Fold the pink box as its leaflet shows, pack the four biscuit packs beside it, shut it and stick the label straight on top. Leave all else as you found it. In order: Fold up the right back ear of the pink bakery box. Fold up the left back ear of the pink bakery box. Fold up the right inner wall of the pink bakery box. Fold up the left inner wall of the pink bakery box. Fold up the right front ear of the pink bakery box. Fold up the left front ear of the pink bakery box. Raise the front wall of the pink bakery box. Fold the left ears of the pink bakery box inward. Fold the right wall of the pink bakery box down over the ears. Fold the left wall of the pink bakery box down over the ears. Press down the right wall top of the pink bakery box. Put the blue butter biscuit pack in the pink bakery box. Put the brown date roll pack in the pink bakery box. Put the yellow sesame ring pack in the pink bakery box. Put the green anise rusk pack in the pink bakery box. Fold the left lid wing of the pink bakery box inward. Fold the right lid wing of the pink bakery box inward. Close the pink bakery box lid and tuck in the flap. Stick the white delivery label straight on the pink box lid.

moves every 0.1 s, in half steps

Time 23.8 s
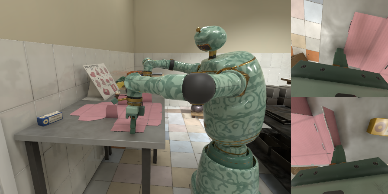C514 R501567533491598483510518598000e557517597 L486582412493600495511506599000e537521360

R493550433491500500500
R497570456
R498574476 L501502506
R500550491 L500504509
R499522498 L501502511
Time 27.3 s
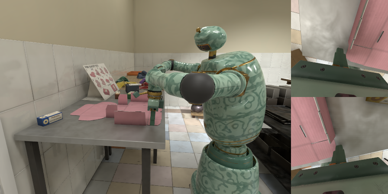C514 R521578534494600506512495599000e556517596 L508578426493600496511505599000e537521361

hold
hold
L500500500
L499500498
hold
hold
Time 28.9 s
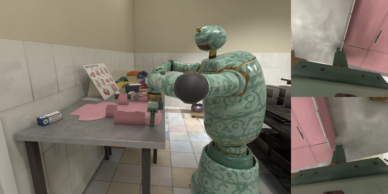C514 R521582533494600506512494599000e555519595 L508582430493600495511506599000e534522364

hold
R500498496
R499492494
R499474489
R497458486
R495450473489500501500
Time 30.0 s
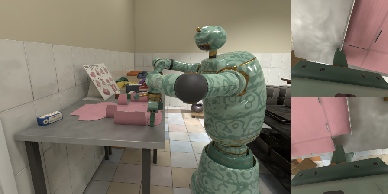C514 R519567519492599487511514598000e552517593 L508582430493600495511506599000e533522364

R490532419488498502500 L502502504
R493550436492500502500
R498562458496500500500 L502502504500500500500
R498560476
R500538491 L502504508
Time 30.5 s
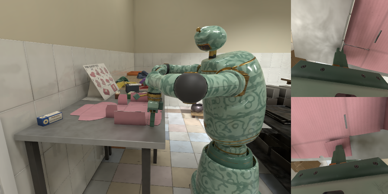C514 R517580504492598481510520597000e543526584 L508582431493600495511506599000e533522364

R501516497 L501504511
L500500513
L500492513
L501476515
L502458521506502499500
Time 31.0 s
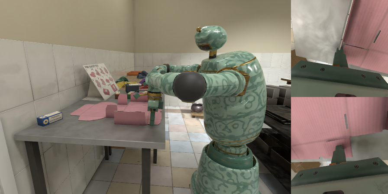C514 R517580504492598481510520597000e543526584 L508580431493600493510507599000e532520366

L503448535513502500500
L504448546521502498500
L505458556529504496500
L507474567532504496500
L508498582526502497500
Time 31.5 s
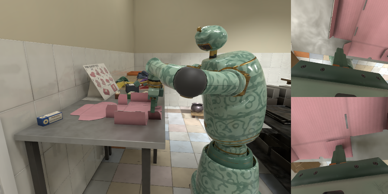C514 R517580504491598481510520597000e543526584 L509567442494599511512490599000e532518366

L508516591520502499500
L508532582513502500500
L508550566509500500500
L506556545
L502552524
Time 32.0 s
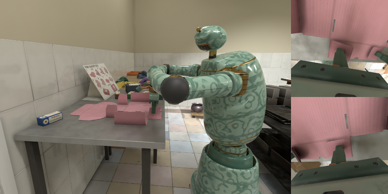C514 R517580504491598480510521597000e543526584 L511577461496598521512480597000e524527378

L500532509
R501508497 L500504500
R500474496504500500500 L500468500496500500500
R498434492509500500500 L498432501491500500500
R500404491512500501500 L501408502489500501500
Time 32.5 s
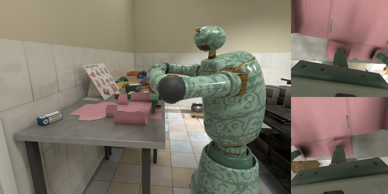C514 R517574503492598484510517598000e542521581 L511573462495598518512483598000e522524380

R501406493511502499500 L504412503489498501500
R500442496 L501446502
R499480498502500499500 L500482500496500500500
L500500500
L501500502500500500500
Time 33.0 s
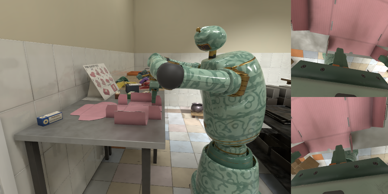C514 R517561502492599488510512599000e541512578 L511561462495599512512488599000e522515384

hold
hold
hold
hold
R502500499500500500540 L477498503500524500540
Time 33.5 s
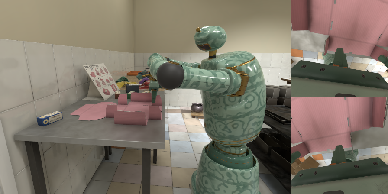C514 R517561502492599488510512599000e541512578 L511561463495599513512488599000e522515384

R504500498500504500540 L451496506497550499540
R513498491502526499532 L441494509497560499540
R526496481504550498500e488490477 L442494511497558499540
R532496476505562497500e484488470 L443494508498558501540
R532498476504566495500 L442494506498560501519
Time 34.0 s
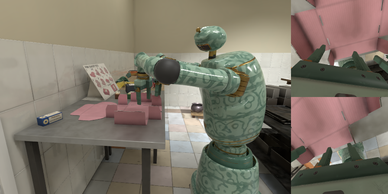C514 R521560498491599493540510591050e538511574 L497560465502599511558490581086e520512390

R533498473503566496500 L444496505498560501500
R532500471503564496500 L446496504499558503500
R530506463502564495500 L450502500500558504500
R527512458501564493500 L454508495501558506500
R524520451501564493500 L459514491502560508500
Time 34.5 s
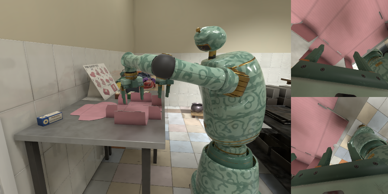C514 R529562489494600500585505552050e533513562 L482560465505600508592492539095e518509399

R522524445500564491500 L462516489503560510500
R522526440499564489500 L466526487503558510500
R521530441498562492500 L467540486503554510500
R516550450499552494500 L478564489502536508500
R514564463499538494500 L491576496502518504500
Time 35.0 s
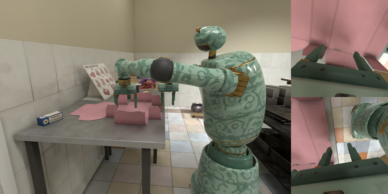C514 R534570475502600501600498498050e528524546 L473570462501600508600499492095e517513399

R510544481498522496500 L500552500
R503514494 L500518500
hold
hold
R501510502 L503514501
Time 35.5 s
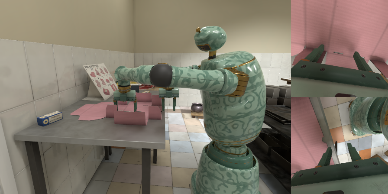C514 R535576472504600500599496489050e527529544 L473577462501600509599500489095e516517399

R503520501 L503524501
R503522501 L503524501
R503520501 L502518499
R503516501 L502520499
R500514500 L502528499
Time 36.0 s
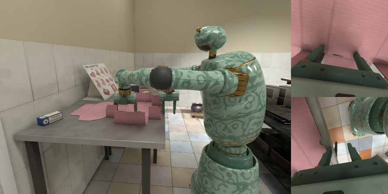C514 R536581472504600499599496489050e528532545 L473581462500600509599501489095e516520399

R498510501 L502530499
hold
hold
R494506501
R488504502
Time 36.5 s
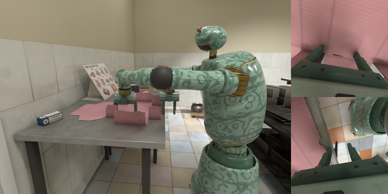C514 R536582472503600499599497489049e528532545 L473581462500600508599501489095e516520399

R480502501
R474504503
hold
R488504502
hold
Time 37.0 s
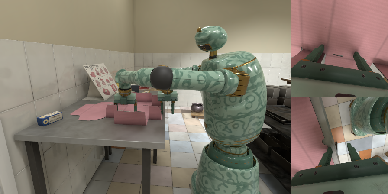C514 R533581472504600499599496489048e528532545 L473581462500600508599501489095e516520399

hold
R489498501
R489492501
R489486501
R489484501
R487484500
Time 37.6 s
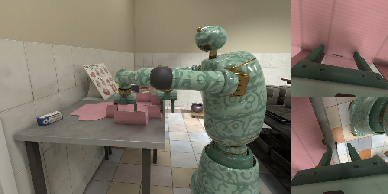C514 R533579473505600500599495489049e528531545 L473581462500600508599501490095e516520399

R485482501
R482476501499500507500
R478472501501500511500
R469468501501500515500
R462468500501500518500
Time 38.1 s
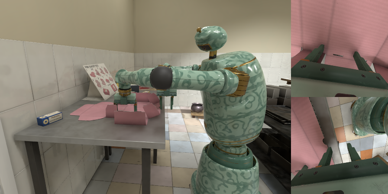C514 R531573473501600501599500489048e527525545 L473581462500600508600501490095e516520399

R454472502501500522500
R447480503502500524500
R443488504501500527500
R443492504500500525500
R461484503501500520500
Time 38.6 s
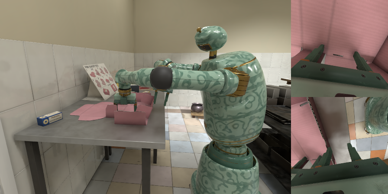C514 R520567474480598502597520490050e528517546 L473581462500600509600501490095e516520399

R480478501501502515500
R496500502501502506500 L504530498
R507534505500500496500
R503550505496498488500
R492544502490498485500
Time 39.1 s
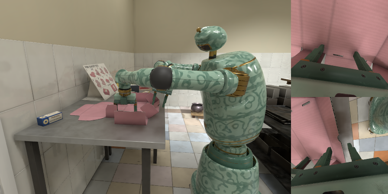C514 R519570475477597502597523489050e528520547 L473581462500600509600501490095e516520399

R468524504486498483500
R446502504484498483500
R433496507484498483500
R427502508484500483500
R434520508483500486500
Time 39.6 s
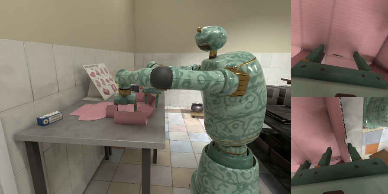C514 R507572476495599488599504489051e529527552 L473581462500600509600501490095e516520399

R451534506481500490500
R472536504
R487536500495500498500
R495528498
R496522500
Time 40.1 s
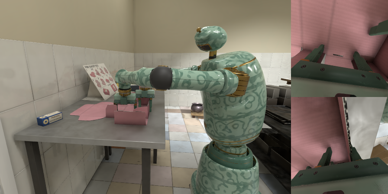C514 R501580477500598479599497489051e529535555 L473581462500600509600501490095e516520399

R497520499
R497522499
hold
R497522499
hold
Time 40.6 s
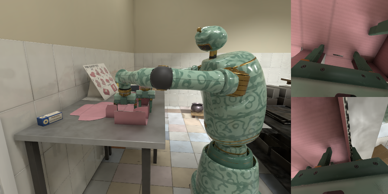C514 R501581477498598479599500489051e530535555 L473581462500600509600501490095e516520399

hold
L476500502491502505500
L446474506483500511500
R498522501 L411470507490500515500
L402486500496500514500
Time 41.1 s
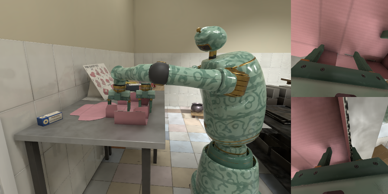C514 R500581477498598479599500489051e530535555 L461577463493600501599507490095e515517408

L431504478500500509500
L472506461
L497498465
L509486486
L514480497
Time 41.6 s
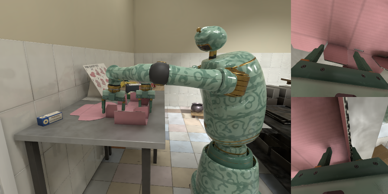C514 R500581477498598479599500489051e530535555 L456575457489599501599511490095e515517407

L514476497
L519472497
L525468496
L534466495500500496500
L544470497499500494500
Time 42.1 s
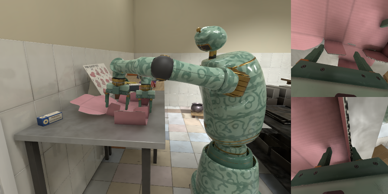C514 R500581477498598479599500489051e530535555 L463566456489599501599511490096e517511402

L548478497499500489500
L550486496500500487500
L550494496498500483500
L550500496497500481500
L550508496499500480500
